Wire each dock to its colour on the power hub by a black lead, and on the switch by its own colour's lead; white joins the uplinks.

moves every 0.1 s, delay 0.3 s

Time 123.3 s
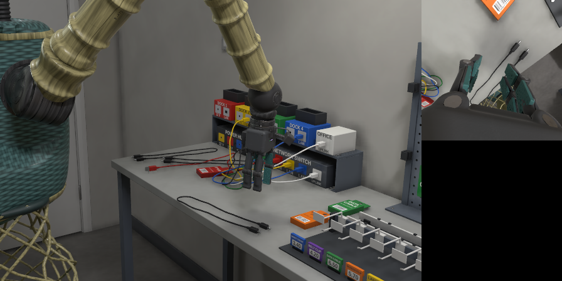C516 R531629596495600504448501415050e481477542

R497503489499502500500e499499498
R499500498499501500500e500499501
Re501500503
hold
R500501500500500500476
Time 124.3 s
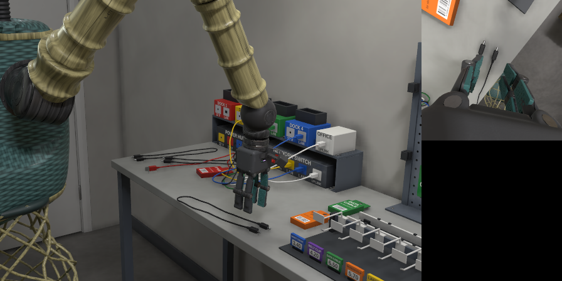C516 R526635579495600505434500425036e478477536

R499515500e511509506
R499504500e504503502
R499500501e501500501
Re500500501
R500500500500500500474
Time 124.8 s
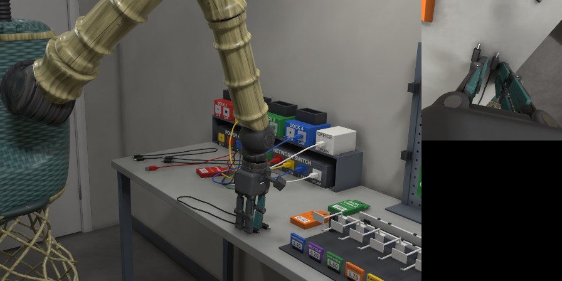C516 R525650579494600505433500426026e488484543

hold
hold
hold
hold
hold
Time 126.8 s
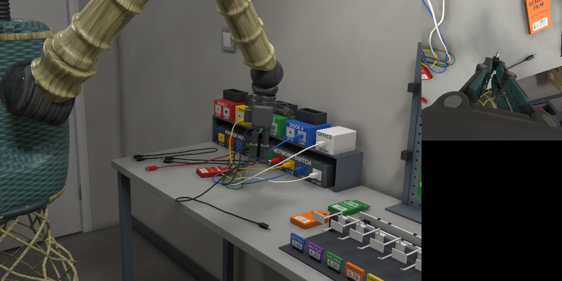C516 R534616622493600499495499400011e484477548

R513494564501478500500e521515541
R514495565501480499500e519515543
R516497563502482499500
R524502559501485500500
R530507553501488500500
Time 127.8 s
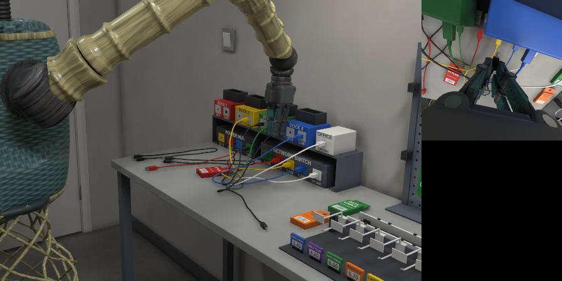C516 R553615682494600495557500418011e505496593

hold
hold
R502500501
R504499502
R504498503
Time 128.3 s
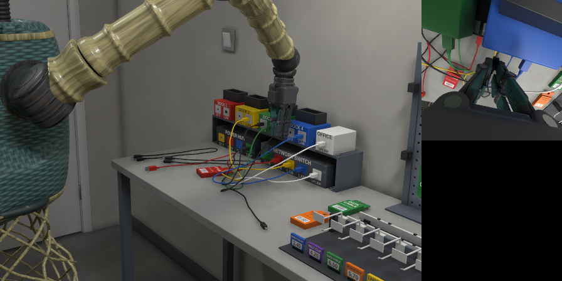C516 R555615683495600496557500418011e506498595

R503499503
R503500503
R504500503
R505500503
R506500504
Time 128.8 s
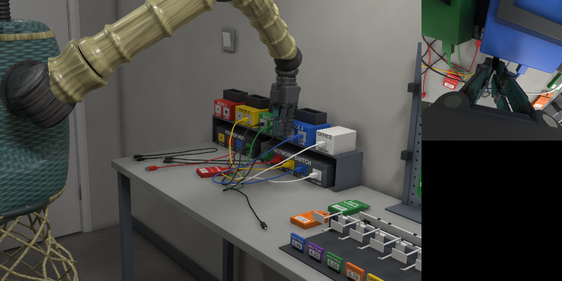C516 R557615684495600496557500418011e507499596

R506500504
R507500505501500499500
R508501506
R509501506
hold
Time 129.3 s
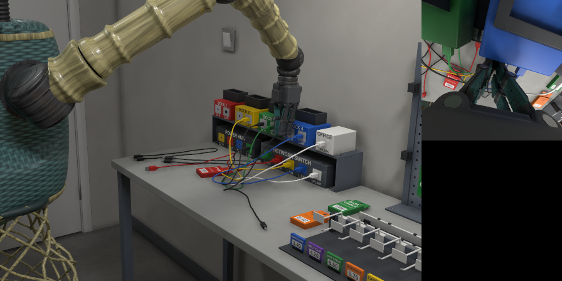C516 R558615685494600495557500418011e507500597

hold
R504501502
R501501501501500499517
R500500501
R500500501
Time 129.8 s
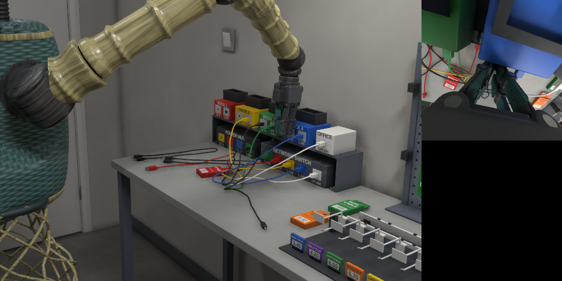C516 R559615685493600496557500418011e508501598

hold
R499497499
R497490498
R493481496500500500522e495489489
R482479489500502500500e491482482
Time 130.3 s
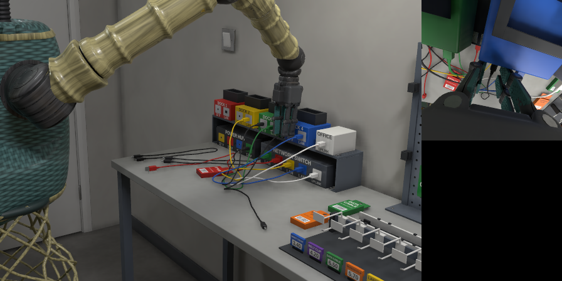C516 R559615686494600496557500418028e507500598

R471485479500506499500e486477476
R466495466500514499500e482473469
R466503455501522499500e479472466
R474510448501529498500e478474467
R483514446500532498500e480479473
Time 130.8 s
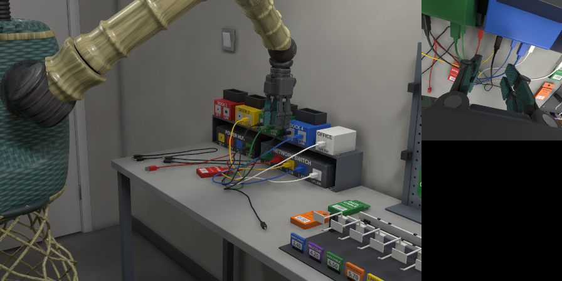C516 R550607679495600497551500414050e503493590

R490516448500533498500e481481481
R493515451500533498500e481481489
R493514453499533498500e481481496
R494514454498533497500e482482503
R494514454498533497500
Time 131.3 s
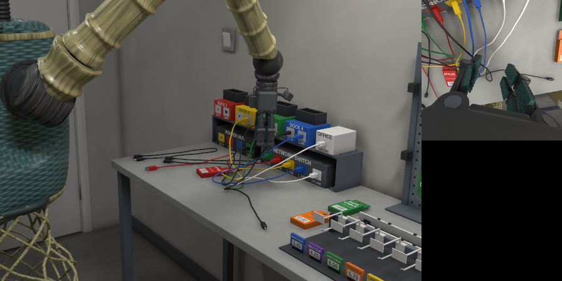C516 R540614651499600501497501400050e492480574

R494514454498533498500
R494514454497533498500
R494515452497533498500e490491517
R494516449497533498500e494495513
R494517446497532499500
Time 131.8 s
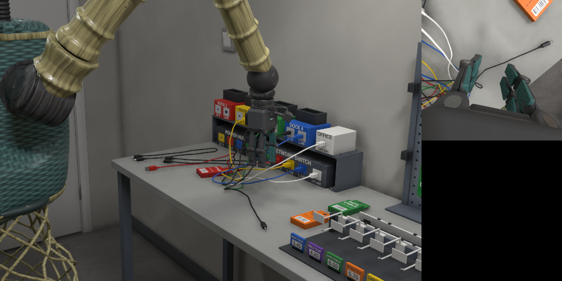C516 R537622625503600498439501421050e483470575

R493517447497528499500
R494515451497523499500
R495511464497515500500
R497507477498509500500
R499504489
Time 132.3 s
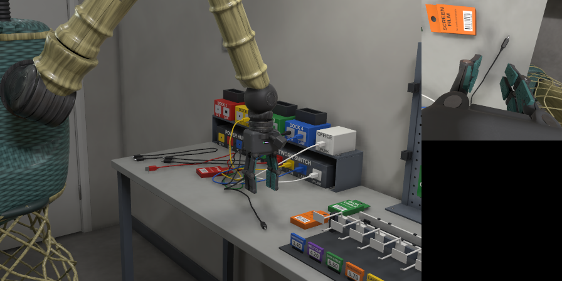C516 R534631597503600492406501467050e480468581

hold
hold
hold
R501507502500501500476e506505501
R501517504500503500500e514512506
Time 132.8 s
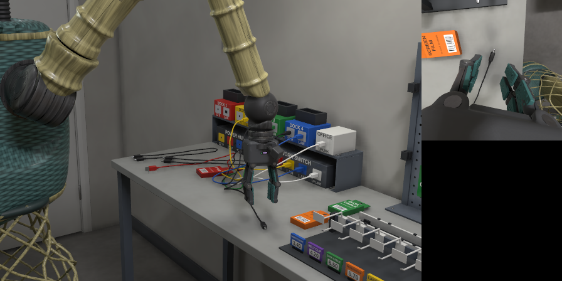C516 R533634588502599490402500478050e481469581

R502529504500504500500
R502536505500504500500
R501528503500503500500
R500515501
R499505500
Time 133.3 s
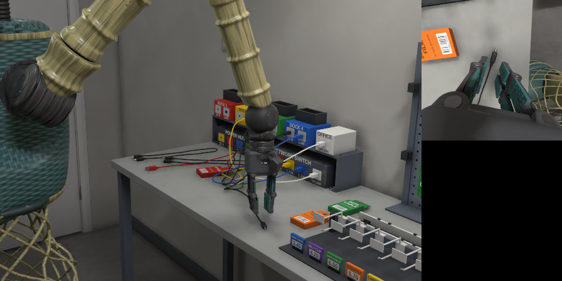C516 R534643590502599490402500483026e487474584

hold
hold
R500500500500500500474
hold
hold
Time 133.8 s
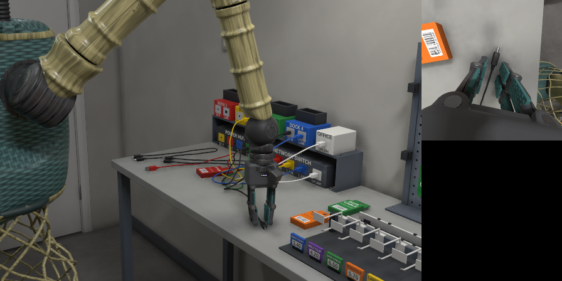C516 R534650590502599490401500485026e493480589

hold
hold
hold
R500487501
R500472501500498500500
R499454502500494500500e468470480
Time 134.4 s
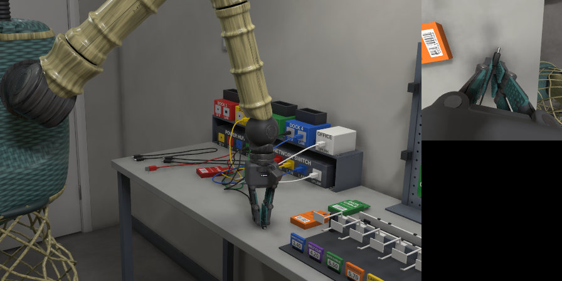C516 R534650590501599490401500485011e493480589

R498444505500489500500e460465475
R496447517499486500500e462469483
R494457532499485500500
R491473548499483501500
R489485559500481501500
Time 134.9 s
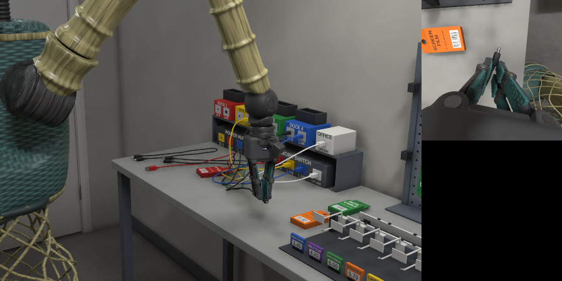C516 R534629592503599490404501474011e480468581

R488493563500479500500e497498523
R487496565501477500500e500501521
R487496566501476500500e501502521
R487496566501475500500e502504519
R486496566501474501500e504505519
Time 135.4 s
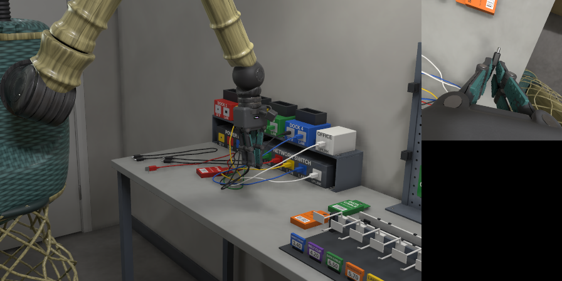C516 R528618620507599490419500442011e470460588

R485496565501474501500e505506518
R484496564501474500500e506507518
R483497565501474500500e507508519
R481497564501474500500e507509520
R481498563501474500500
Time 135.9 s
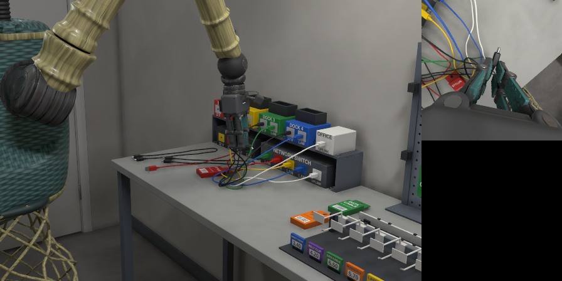C516 R520616655510599494454499411011e470462601

R480498564501474500500
R480498564501474501500e511515523
R482500564501476501500e514518523
R486503564501477500500e514522527
R492507561501479500500
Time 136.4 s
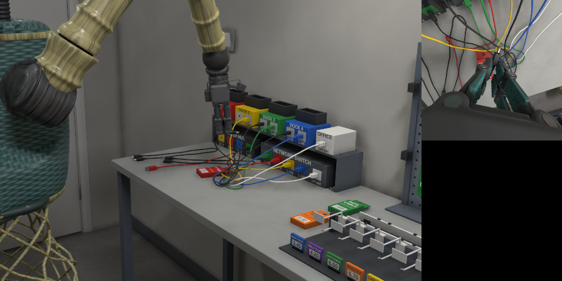C516 R510614689512599499501499400011e472467614

R497512558502482500500
R505523554502483500500
R513535549501484500500e524544533
R519547538501486500500e527549530
R522553526501488500500e524548525
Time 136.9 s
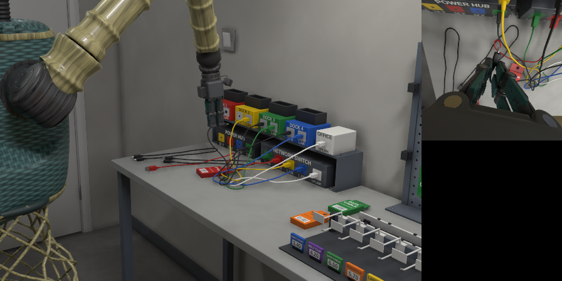C516 R504618722511599504539499408011e479479630

R518544515502493499500e517537518
R512529508
R506513503
R502504500500500500500
hold
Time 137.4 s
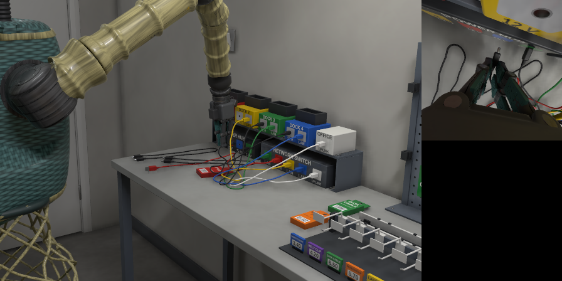C516 R513641738510599506557500418011e491503645

hold
hold
hold
R502499501
R504499502
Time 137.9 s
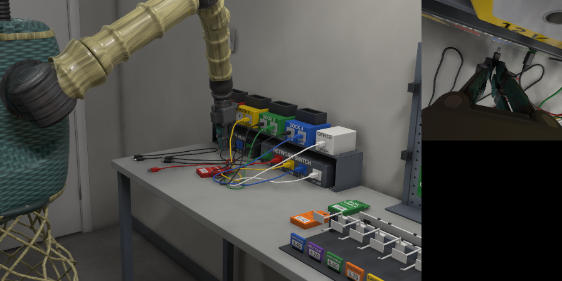C516 R514643738510599507557500418011e492506646

R504499503
R504499503
R504499503
R504499502
R504499503
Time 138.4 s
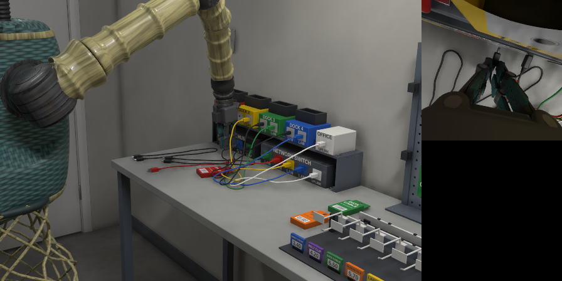C516 R516642739510599507557500418011e493506646

R505499503
R506500504
R506501505
R507501505
R509501506
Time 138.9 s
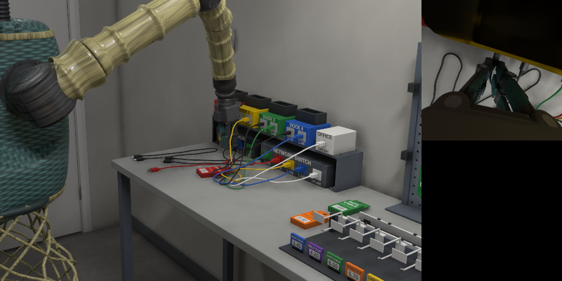C516 R517642740509599506557500418011e493508647

R510501506
R507501505
hold
hold
R503501503
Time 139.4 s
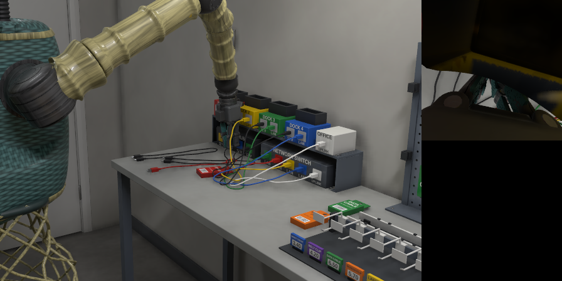C516 R518642741508599505557500418011e494509647

R501501501501500498517
R500501500
R500501501501500499500
R500500500
R500497499
R498487499
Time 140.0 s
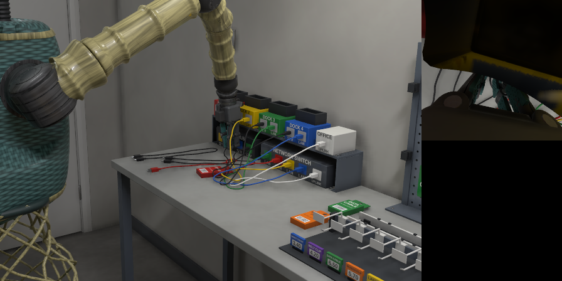C516 R518642741510599506557499418025e493508648

R496474498e497485489
R494457496e494475482
R491445494e490467477
R486444491e488465475
R480454487500497500522e489469475
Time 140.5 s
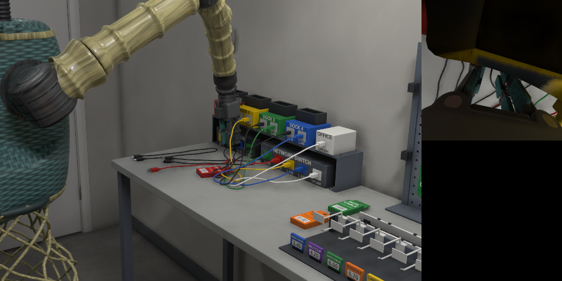C516 R518637741510599507557500418028e492504645

R476471486500486500500e497479474
R475488486500475500500
R476501488499469501500
R478506491499468501500
R479509494500468500500e519514483
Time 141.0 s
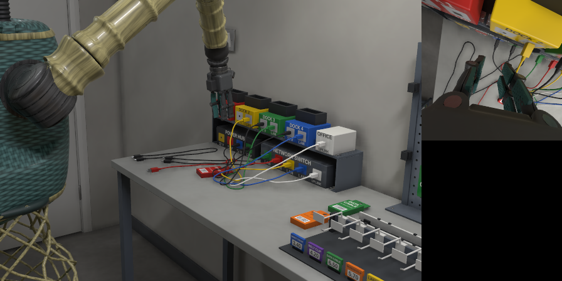C516 R509612735510599508564500423048e487488632

R481509495501468500500
R483509496500468501500
R484510497500468501500
R483510498500468500500e518521491
R484510498500468500500
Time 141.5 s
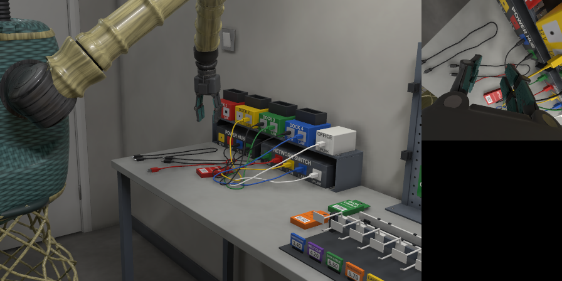C516 R497615730504599512596499472050e495492622

R485510498501468501500
R485510499501468501500
R485510499500468500500e514523498
R484511499500468500500e513523500
R483512498500468501500e511522501
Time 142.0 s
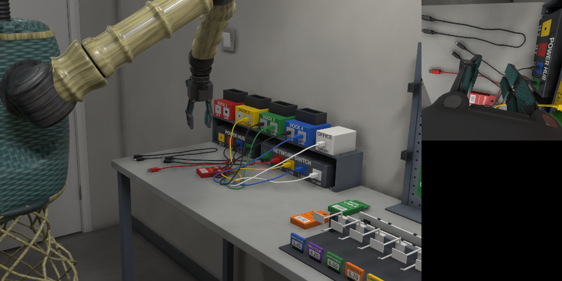C516 R489620729496599512595500532050e504503618

R483511499500468501500e509521503
R482512499500468500500e508521505
R481512499501469500500e506519507
R480513498501471501500e505517508
R481512498500474500500e504516509
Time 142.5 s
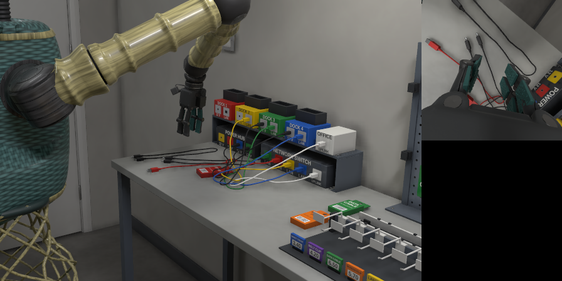C516 R480626728489599507559500581050e511515619

R484511499500481500500e502512509
R488508499500488500500
R494504499500494500500
hold
hold
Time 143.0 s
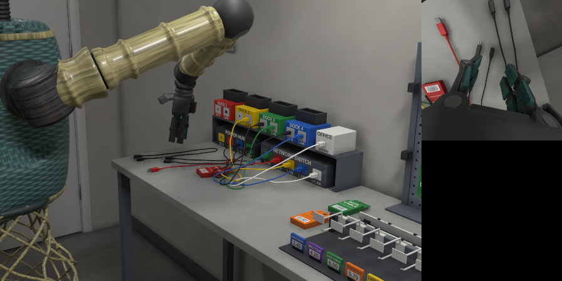C516 R470633727486599502513500599050e513524623

R500507500500500500476
R500517500
R500529499e503516507
R500535499e504521508
R500528499
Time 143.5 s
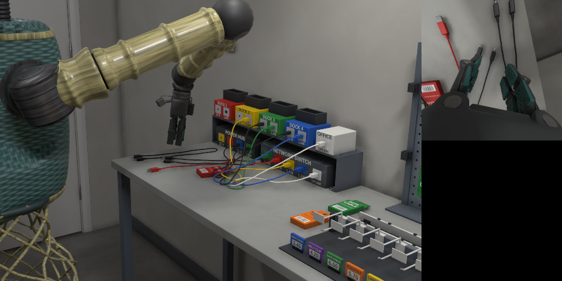C516 R469635727486599501507500600048e513525625

R500515500
R500505500
R500501500
hold
R500500500500500500474
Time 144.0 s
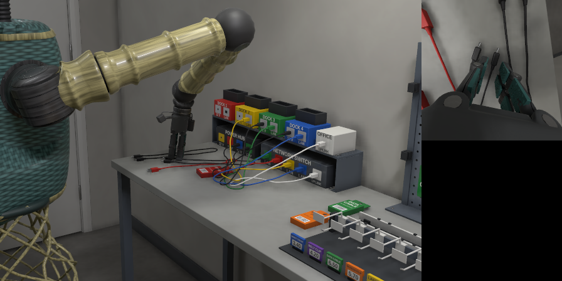C516 R469649726486599501507500600026e514533628

hold
hold
hold
hold
hold
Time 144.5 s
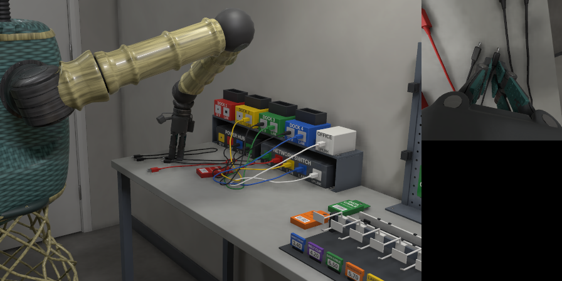C516 R469650726486599501507500600011e514533628

R500488500500502500500
R500477501500505500500
R503472502500515500500e497481491
R506474503500526500500e496479491
R511478506500532501500e494478493
R513485507500532501500e493480497
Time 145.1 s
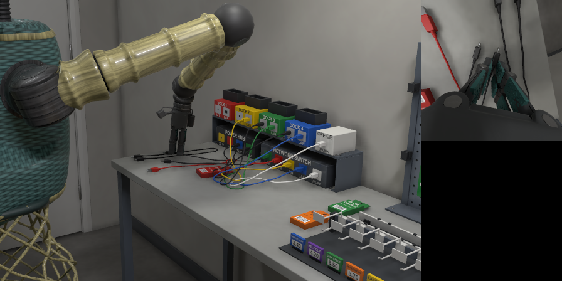C516 R470643727487599502513500599011e513529627

R514490509499532500500e492483501
R515494509500533500500e491483504
R514498509500533500500e490484506
R515499509500532499500e489484508
R514501508500532499500
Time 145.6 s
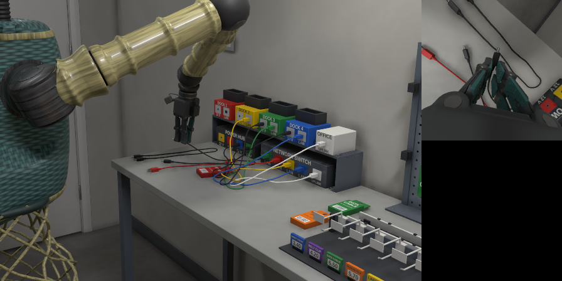C516 R476634730489599509566500575011e510518624

R514501509500533500500
R513502508500533500500
R514502508500533500500e484485516
R514502509500532499500e484487517
R515502509500532499500
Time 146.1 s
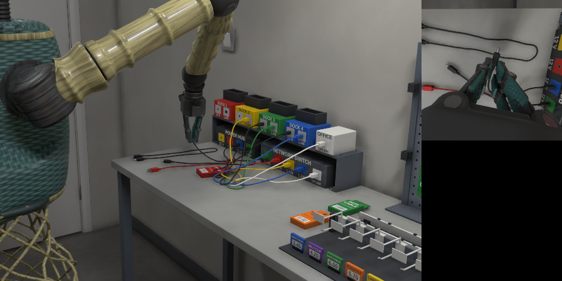C516 R484635735496599514597500522011e504510629

R514503510500533500500
R515503510500533500500
R516504511500532499500e482494523
R518505512500532499500e483498524
R522509514500532500500e485504526
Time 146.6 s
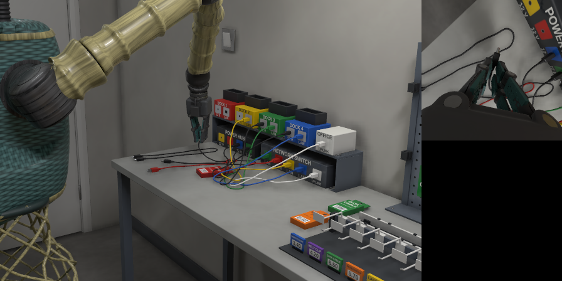C516 R492636740505599513592500462011e495503639

R525511517500528500500e489510525
R523511516500517499500e497515518
R519509513e503516510
R511506506e503509504
Re501503501
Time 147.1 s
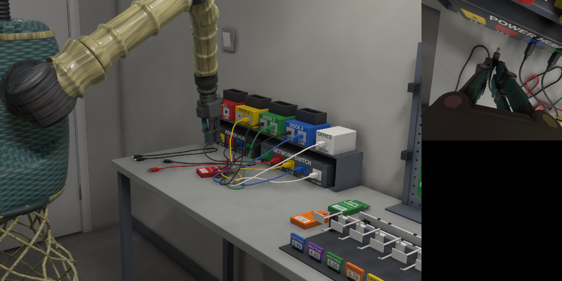C516 R503640748512599508558500419011e487504652

hold
hold
hold
R502499502
R503499504
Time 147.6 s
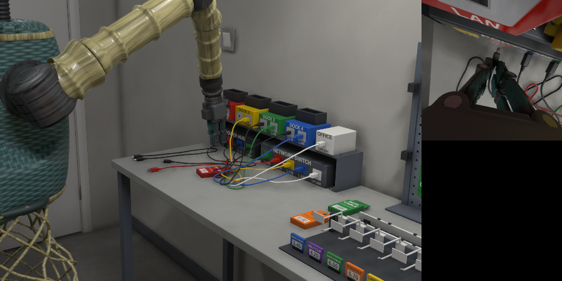C516 R507642750513599508557500418011e487508655

R503499504
R503500503
R504500502
R505500503
R506500504
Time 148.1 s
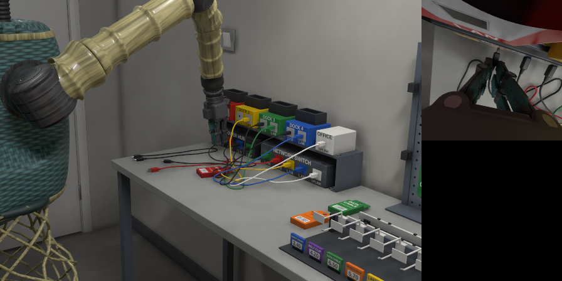C516 R508642752513599508557500418011e488509655

R505500504
R506501505
R507501506
R508501506
R507501505
